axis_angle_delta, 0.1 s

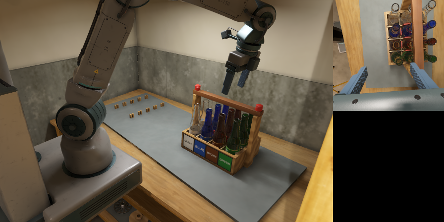R 456 -268 1202, 2 21 -98, 100 -7 0, 85. Base. Camera -243 -594 1477, 67 59 -44, 66 -75 0

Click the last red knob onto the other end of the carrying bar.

done
